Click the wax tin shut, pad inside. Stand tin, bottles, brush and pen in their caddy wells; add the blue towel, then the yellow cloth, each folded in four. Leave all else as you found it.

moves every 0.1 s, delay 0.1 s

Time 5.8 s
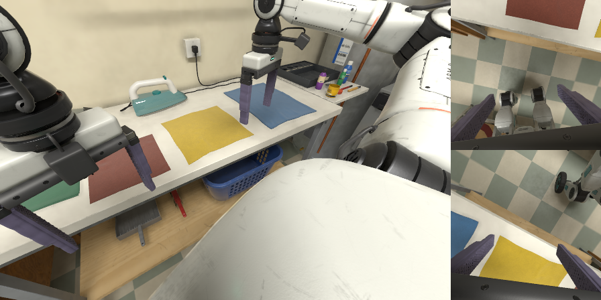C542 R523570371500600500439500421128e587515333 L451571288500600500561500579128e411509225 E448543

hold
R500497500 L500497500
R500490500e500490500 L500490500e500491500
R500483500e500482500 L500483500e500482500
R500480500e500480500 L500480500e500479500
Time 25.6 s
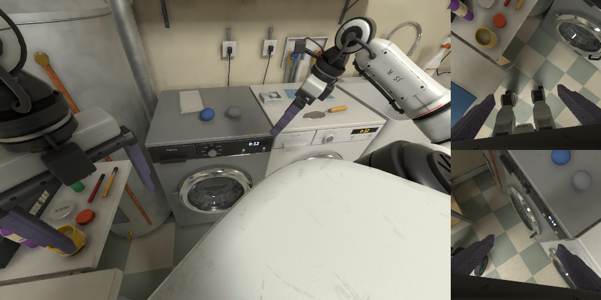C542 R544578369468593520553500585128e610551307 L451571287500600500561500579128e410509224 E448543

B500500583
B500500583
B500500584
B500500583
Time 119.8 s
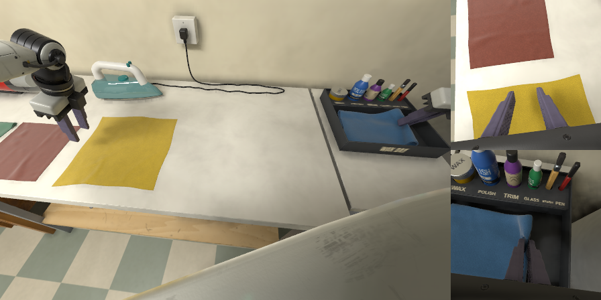C552 R654604361504591542600500490008e635530261 L382601346466594502506500600045e397526270 E483552

R510511499
R503503500
hold
hold
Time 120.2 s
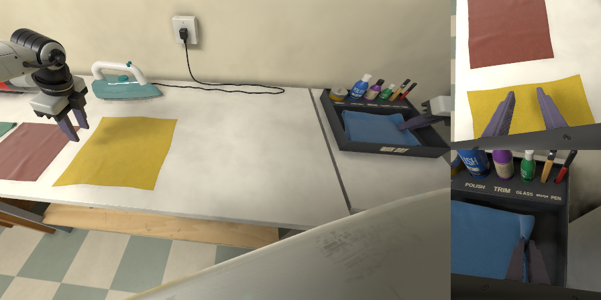C552 R658609361504591542599500490008e635531262 L382601346466594502506500600045e397526270 E483552

R500500500500501499522
R500499500500500500500
hold
hold
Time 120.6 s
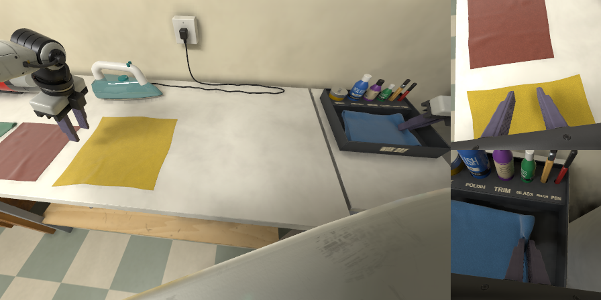C552 R658608361504591542600501490008e635531262 L382601346466594502506500600045e397526270 E483552

hold
R500498500
R498487500
R493474500500500500528
R481467500500498500500
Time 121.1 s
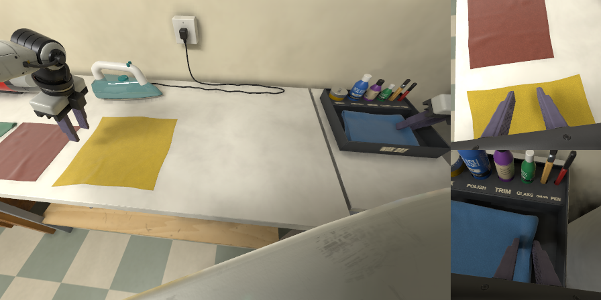C552 R657606361504591542600500490030e635530262 L382601346466594502506500600045e397526270 E483552

R468467499500495499500
R455480498499491499500e502501491
R447495497499489500500
R444502497500488501500
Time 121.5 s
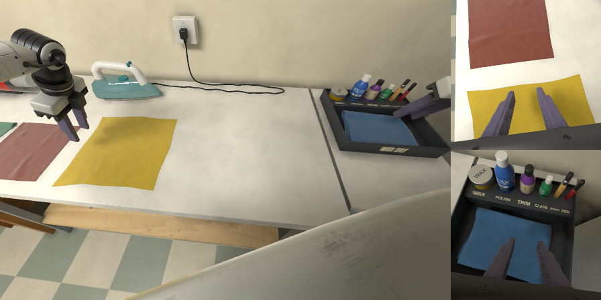C552 R644594361502591542600499498045e636530257 L382601346466594502506500600045e397526270 E483552

R444503496499488501500
R444502496499488500500
R444502496499488500500
R444502496499488501500
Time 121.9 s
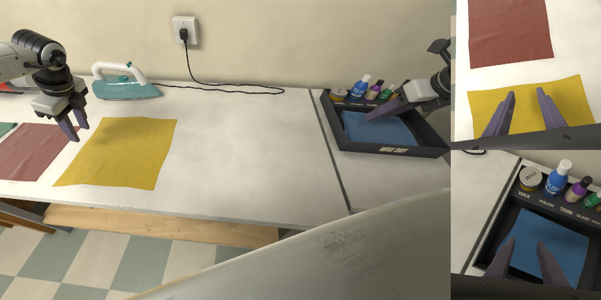C552 R619594359495591541599499516045e635529257 L382601346466594502506500600045e397526270 E483552

R444502496500488501500
R444502495500488500500
R443502495499488500500
R444502496499488500500
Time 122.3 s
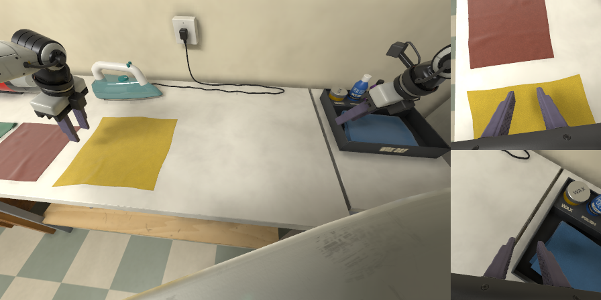C552 R594595357487591539594498534045e634530262 L382601346466594502506500600045e397526270 E483552

R444502496500488500500
R444502496500488501500
R444502496499488501500
R445502495499488500500
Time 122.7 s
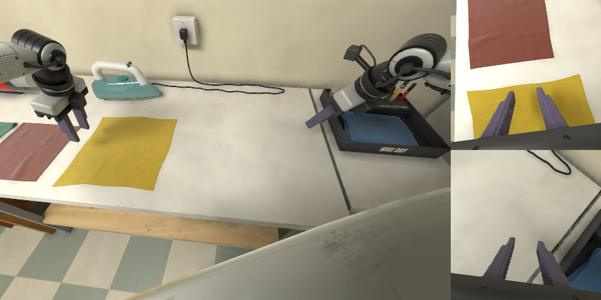C552 R569596355481591536586499550045e631533274 L382601346466594502506500600045e397526270 E483552

R444502495500488500500e482508534
R444502495500489500500e479506535
R445501496500489500500e476505535
R445501496499488500500
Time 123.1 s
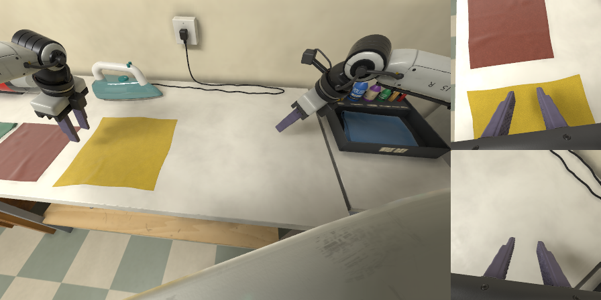C552 R544597353475592531576499565045e623537289 L382601346466594502506500600045e397526270 E483552

R445501496500488500500
R445502495500488500500
R445502495500488500500
R444502495500488501500
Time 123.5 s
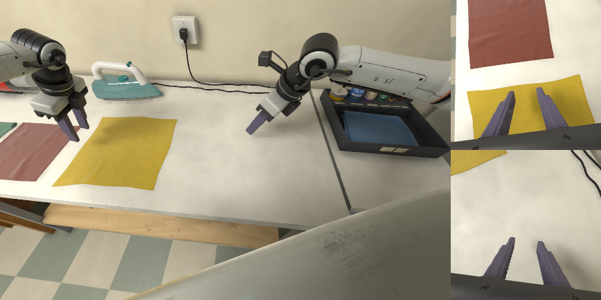C552 R519598350471592525563499578045e609540305 L382601346466594502506500600045e397526270 E483552

R445502495500488501500
R445502495500488500500
R445501495500489500500e453501520
R445501495500489500500e454499516
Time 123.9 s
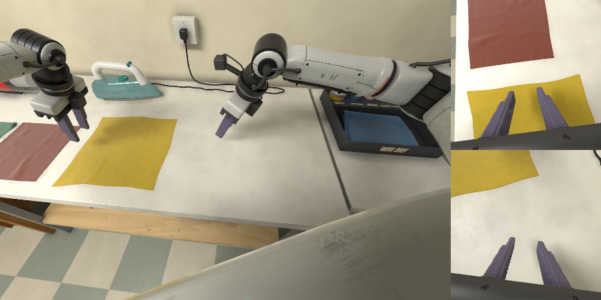C552 R495599348467592519547499588045e589543316 L382601346466594502506500600045e397526270 E483552

R445501495500488500500e454500512 L500501500
R445502495500488501500e451501509 L500509501
R445502495500489501500 L500516501
R446502495500489500500 L500519501
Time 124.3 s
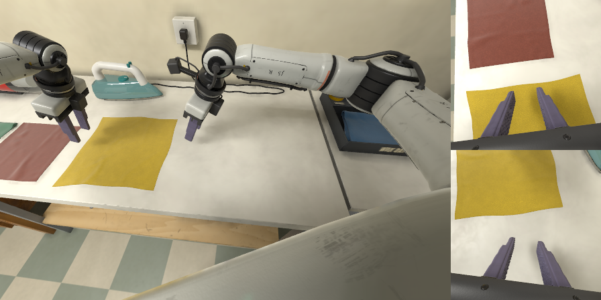C552 R470600346464593512531500595045e567543322 L382602346466594502506500600045e397527271 E483552

R446502495500488500500 L500517500500501500500
R447506496500488501500 L501509500
R452510496501490501500 L501503500
R469518498501494501500
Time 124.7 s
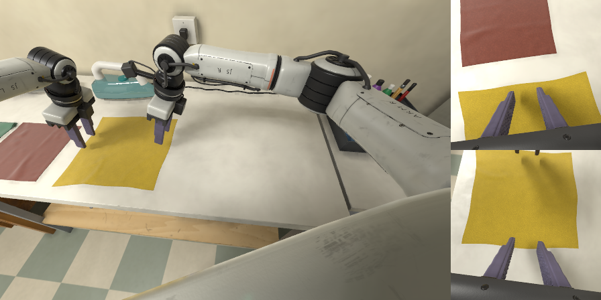C552 R446601343463593504513501599045e543543321 L382609346466594502507500600045e398530271 E483552

R486522500501497501500 L500500500
R497515501
R500505501
hold
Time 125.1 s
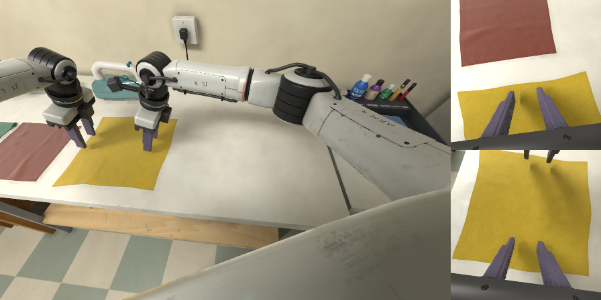C552 R437609342463593502506500600045e534546318 L382609346466594502507500600045e398530271 E483552

hold
R501507501 L501507500500499500500
R502513501500499500500 L501513499
R502513501 L500513499
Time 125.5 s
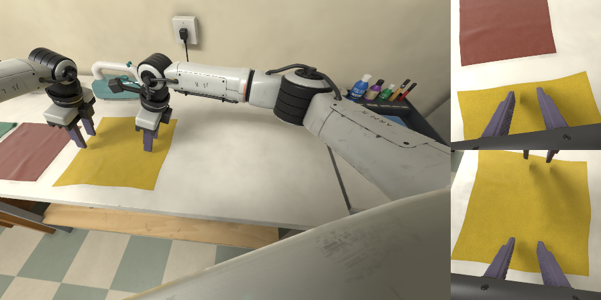C552 R437610343462593503507500600045e534547318 L382610346466594502507500600045e398531272 E483552

R501509501 L500509499
R500505500
R500502500500500500460 L500502500500500500460
R500501500500500500490 L500502500500500500490
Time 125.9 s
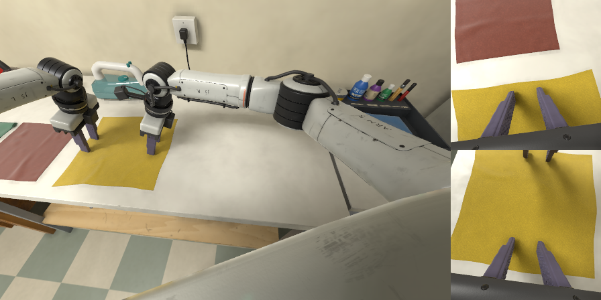C552 R438614343462593502506500600045e534549317 L382614346466594502506500600045e398533272 E483552

R500502500500500500490 L500502500500500500490
R500502500500500500490 L500502500500500500490
R500502500499500499495 L500502500500500500490
L500502500500500500490
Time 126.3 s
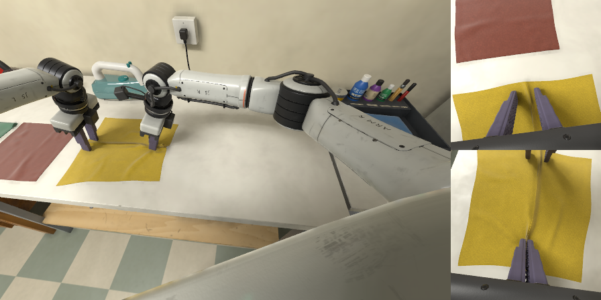C552 R437614343462592502506500600005e534549318 L382614346466594502506500600035e398533272 E483552

R500502500500500500490 L500502500500500500490
R500502500500500500490 L500502500500500500490
R500502500500500500490 L499502500500500500490
R500502500500500500490 L499503500499500500490
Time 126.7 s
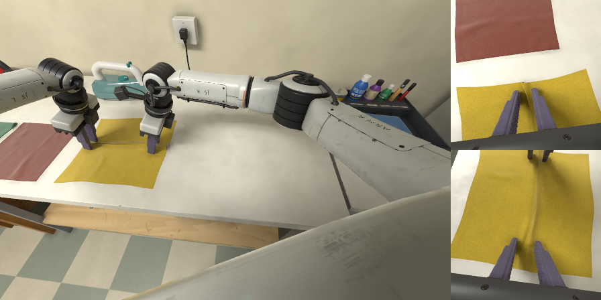C552 R437614343462593502506500600035e534549317 L382614346465594503506500600025e398533272 E483552

R500502500500500500490 L500502500499500500490
R500502501500500499490
R500502501500500499490
R500502500500500500491
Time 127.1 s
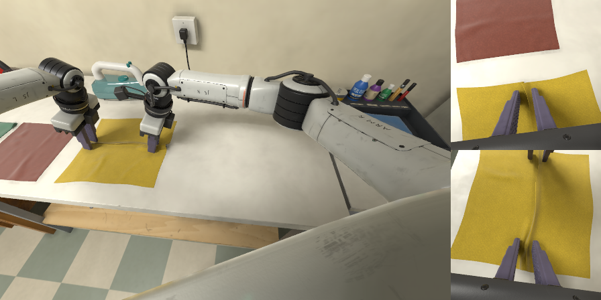C552 R437614343462593502505500600019e534549317 L382614346465594502506500600025e399533272 E483552

R500500500500500500492 L499501500500500499493
R500490500500500500492 L499491500500500499493
R499477501500500500492 L500478501500500500493
R500465501500500500495 L501465501
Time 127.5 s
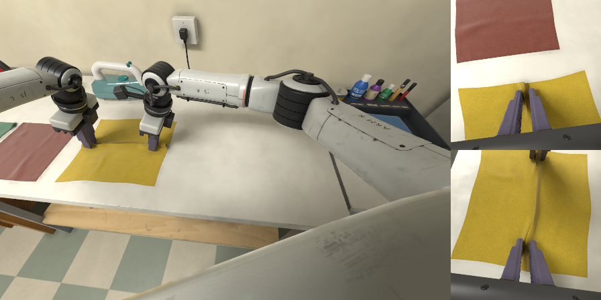C552 R438612343462593502505500600005e534548317 L382613346466594502506500600015e398532271 E483552

R500460501 L501459501500500500495
R499458502 L500458502
R499459503 L500459503
R500459504 L501459504
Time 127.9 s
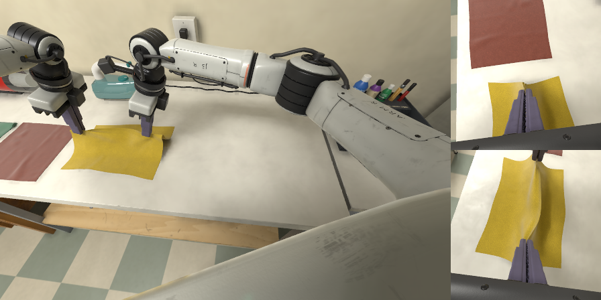C552 R437596344462593502506500600002e534540319 L383596347466594503506500600002e398524271 E483552

R501460504 L501460504
R500466504 L501466504
R500474503 L500474503
R499486502 L500487502
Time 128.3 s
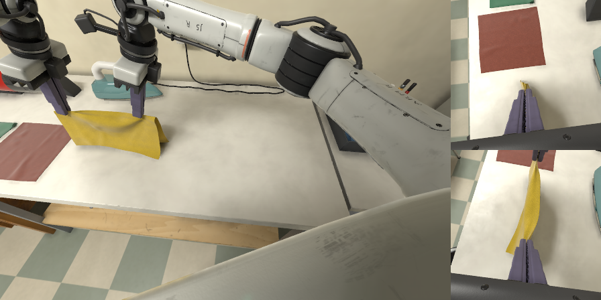C552 R438579345462593502505500600002e532531318 L383579348466594502506500600002e401517272 E483552

hold
hold
hold
L500500500
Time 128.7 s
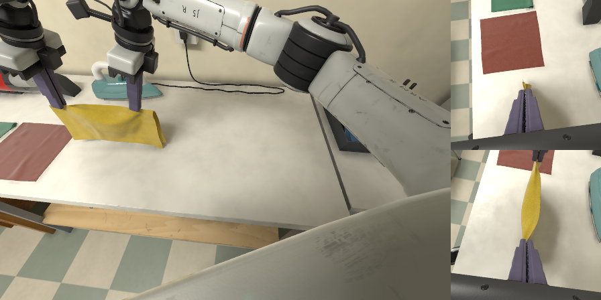C552 R437575346463593502505500600002e531529318 L383575349466594502506500600002e403516272 E483552

hold
hold
hold
hold
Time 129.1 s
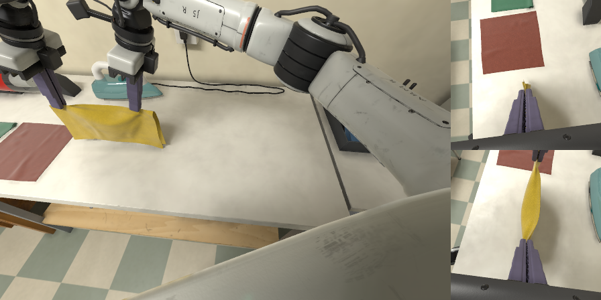C552 R437575346462593502505500600002e531529318 L383575349466594502506500600002e403516272 E483552

hold
hold
hold
hold
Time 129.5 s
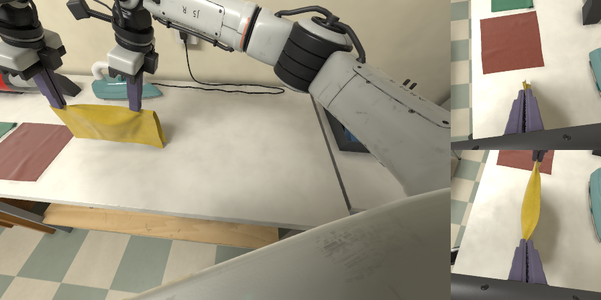C552 R437575346462593502505500600002e531529318 L383575349466594502506500600002e403516272 E483552

hold
hold
hold
hold
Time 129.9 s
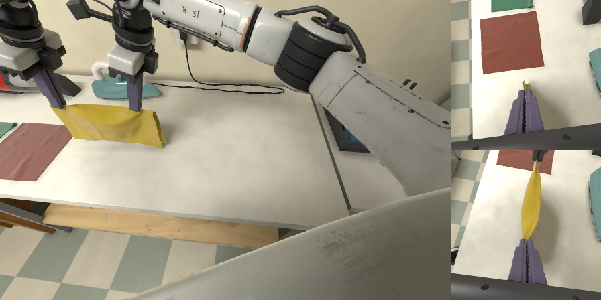C552 R437575346462593502505500600002e531529318 L383575349466594502506500600002e403516272 E483552

hold
hold
hold
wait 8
R502500500 L502500500
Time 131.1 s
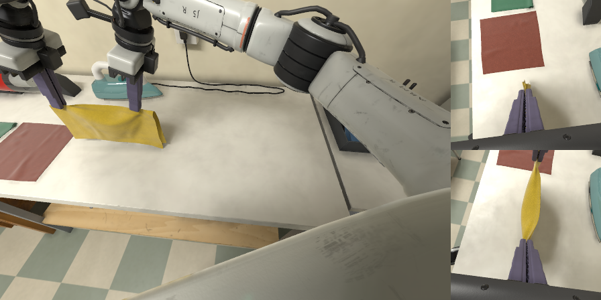C552 R437575346462593502505500600002e531529318 L383575349466594502506500600002e403516272 E483552

R513500500500500499500 L512500500500500499500
R526500500500500497500 L525500500500500498500
R539500499499500496500 L539500499499500496500
R549501499499500495500 L549500498499500495500e510494504
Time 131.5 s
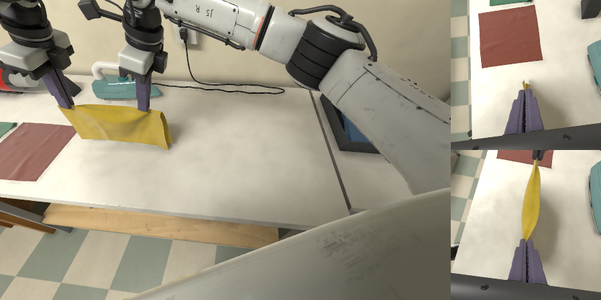C552 R445575346465594503506499600002e536529320 L391575349468595502506500600002e403515272 E483552

R553501499499500495500 L553500499500500495500
R553501498499500494500 L553500499500500494500
R553500498499500494500 L552501498499499494500
R553501498499500494500 L552501498499500494500
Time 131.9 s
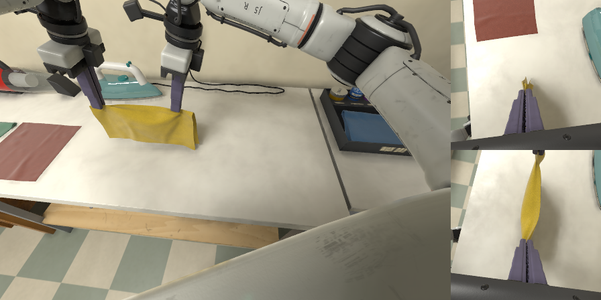C552 R468575345472596502506499600002e555529323 L414575348476597502506500600002e408513275 E483552

R553502497498500494500 L552502498499500494500
R551504495498500494500 L551504496500500495500
R546509490499500495500 L546510489500500496500
R540516483499500496500 L539515483500500496500
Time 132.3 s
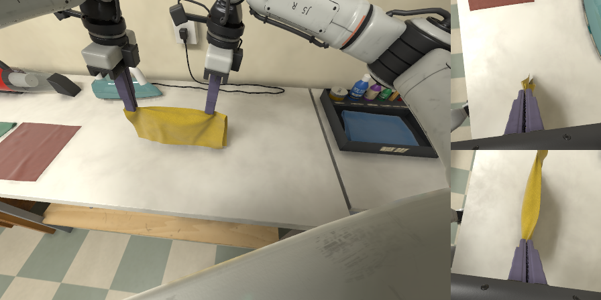C552 R491577344479598501506500600002e572530322 L437577347483599501506500600002e415513278 E483552

R531521477 L530521477
R522525473500500498500 L522525474
R515527472 L515527472499500499500
R511526472 L510526472
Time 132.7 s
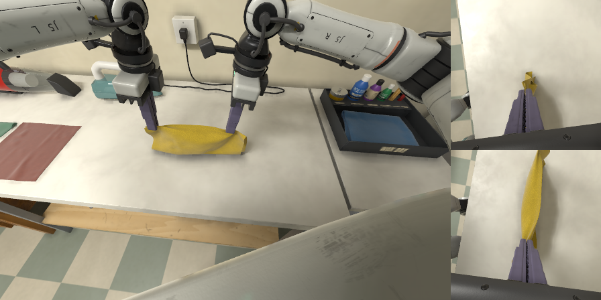C552 R503586333482598502506499600002e586534318 L449587336485599502506499600002e412516277 E483552

R508525472 L508526472e488504495
R506526472 L506526472e488506495
R503525473 L502524472e487506494
R500524473 L500524473e487508494
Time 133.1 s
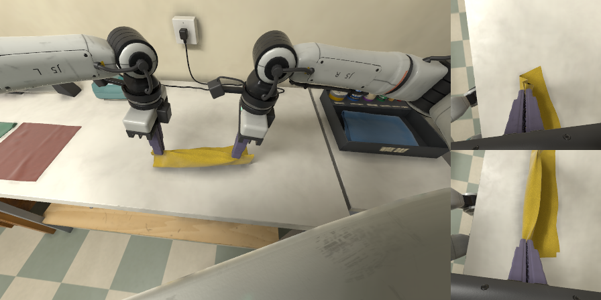C552 R507598321483598502506499600002e593540315 L453598324486599501506500600002e406519275 E483552

R499524473 L499524473
R498523474 L498523474
R498520477 L499520477
R499516482 L499516482
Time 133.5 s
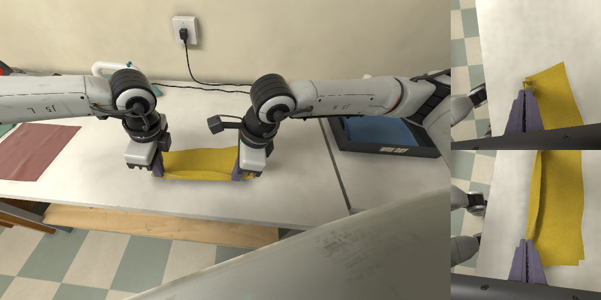C552 R506609309483598502506499600002e593545314 L452609312486599501506500600002e401522272 E483552

R499509490 L499509490
hold
hold
hold
hold
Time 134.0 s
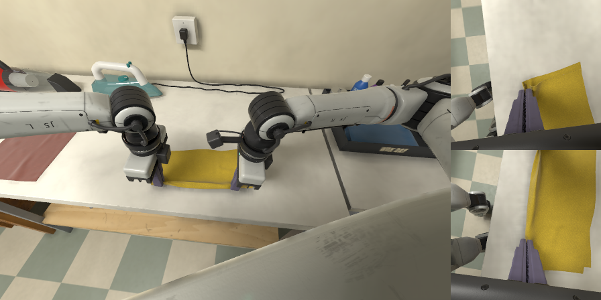C552 R506612305483598501506500600002e592548314 L452612308486599501506500600002e399524271 E483552

R500499500500500500522 L500499500500500500522
R500498500 L500498500
hold
hold
hold
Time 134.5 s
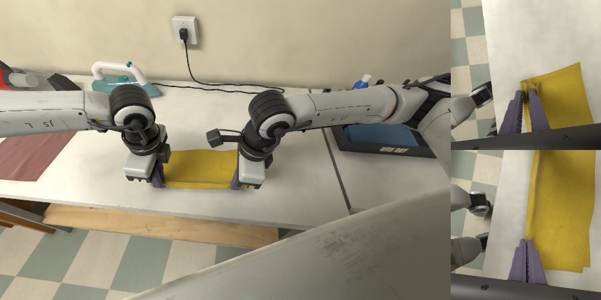C552 R506611305483598501506500600002e592547314 L452612308486599501506500600023e399524271 E483552

R500499499 L500499498
R500494490 L499494489
R499486481500500500524 L498485482500500500540
R496472486500504501500 L492471486500500500540
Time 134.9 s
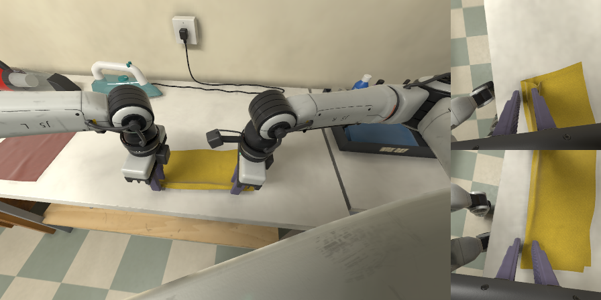C552 R506610303483598501506500600024e592547314 L452611306486599501506500600024e398523270 E483552

R494464497501510501500 L484462495500500500534
R490477507502517502500 L468470503
R486494513503523503500e485495506 L454483509
R485501516503526503500 L447490512
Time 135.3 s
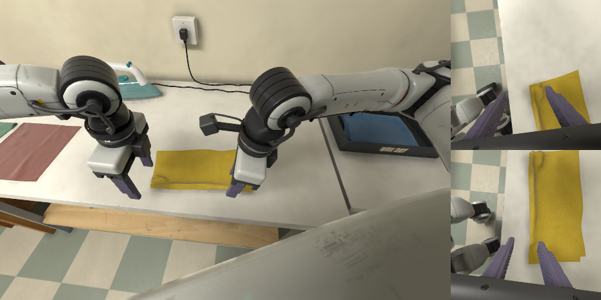C552 R503599301481598506521498598048e588542317 L444597303486599501506499600080e390517263 E483552

R485502516504526503500 L446492512e480497474
R486503515504527503500 L447491512
R487502515504527503500 L447490512
R486501516504526504500 L447491512
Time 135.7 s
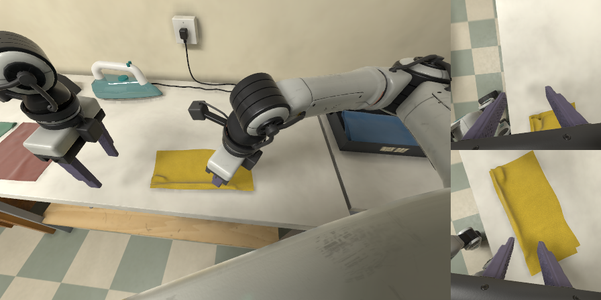C552 R497599308482596519558495581048e580543320 L420592308487599501506500600080e381516251 E483552

R486502516504526504500 L449491511
R488502516504527503500 L458493509
R488501515504527503500 L470495507
R487501515504526503500e473498503 L485497504
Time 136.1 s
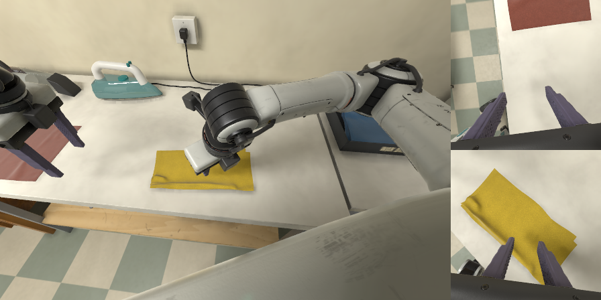C552 R491600315487594531586495551048e569545322 L399589313487599501506500600080e377518244 E483552

R488502515504526504500e475488503 L495499501
R488502514504526504500e475488502
R489504513504525503500e475489501
R492513510503517502500e480497499
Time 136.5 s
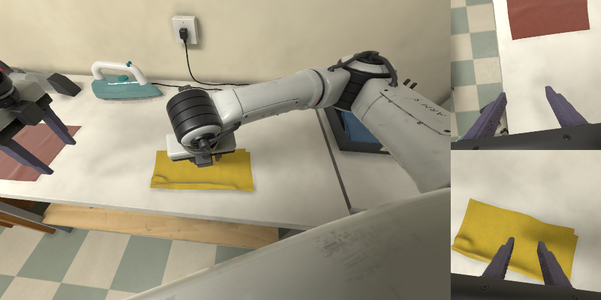C552 R485601322497592540599498512048e557542323 L394588314486599501506500600080e376518243 E483552

R495520505502509501500e491507499
R499514502500504501500
R500504500
hold
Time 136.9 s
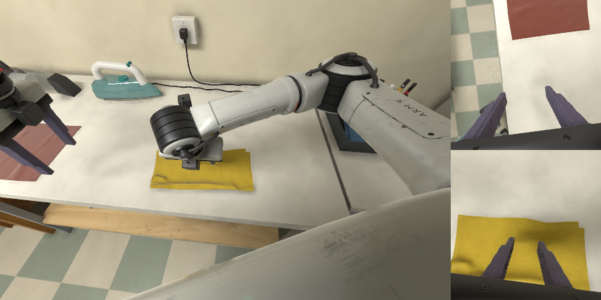C552 R483607325503591542600500494048e551543322 L394588314486599501506500600080e376518243 E483552

hold
hold
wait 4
R498508501500496500500
R496516502500492500500
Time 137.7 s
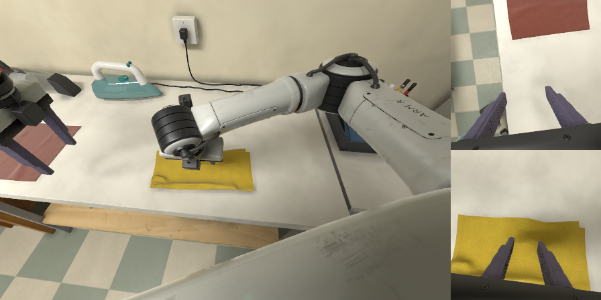C552 R483607324502591542600500494048e552543322 L395588314486599501506500600080e376518243 E483552

R497516501500494500500
R499512500
R499506500 L500500500
R500502500500500500460
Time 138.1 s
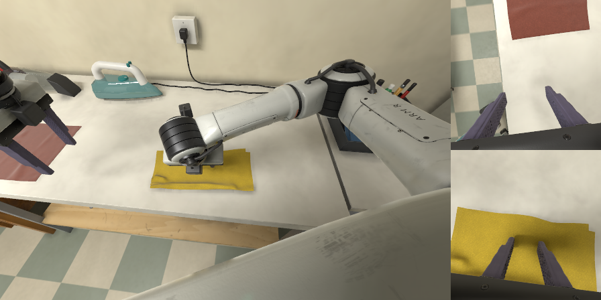C552 R482613325499591542600500502048e553546322 L395588314486599501506500600080e376518243 E483552

R500501500500500500490
R500502500500500500490
R500502500500500500490
R501502500500500500493
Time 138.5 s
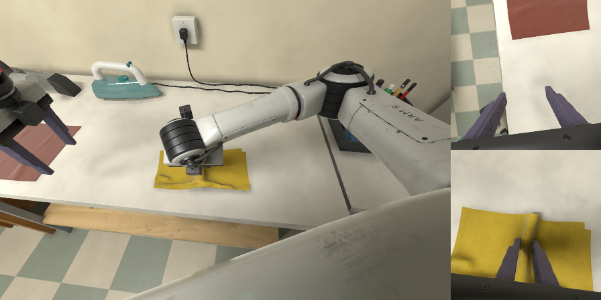C552 R482614325499591542600500502013e553546322 L395588314486599501506500600080e376518243 E483552

R501502500500500500492
R501502500500500500490
R500502500500500500490
R500502500500500500495
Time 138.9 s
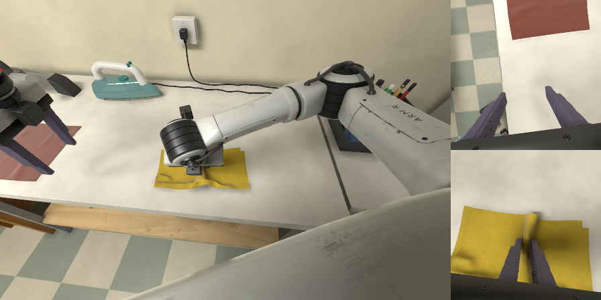C552 R482614325499590543600500502008e553546322 L395588314486599501506500600080e376518244 E483552

hold
R501502500499500500495
hold
hold
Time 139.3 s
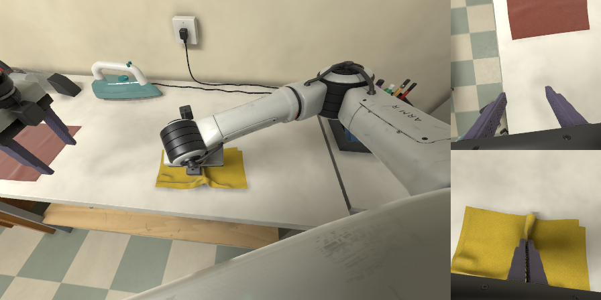C552 R482614325499591542600501502003e553546322 L395588314486599501506500600080e376518244 E483552

R501502500500500499500
R501499500
R501488500
R500473500
